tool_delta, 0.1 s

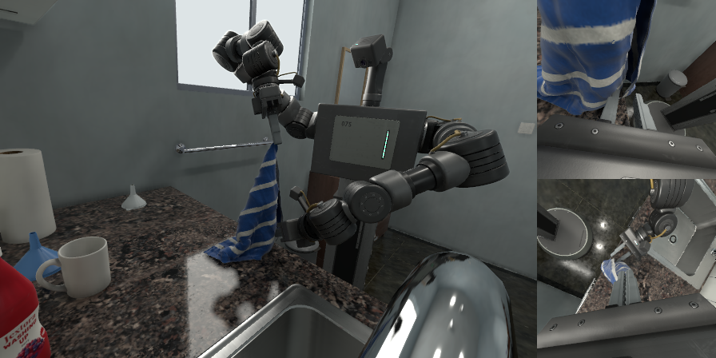R 29 91 649, 27 92 -29, 4 -31 -95, 2. L 64 339 622, -40 54 73, 88 0 48, 25. Camera 396, 2 29 96, 100 -7 0

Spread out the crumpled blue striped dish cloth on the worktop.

R500500500500500500498 L501500513500500500488
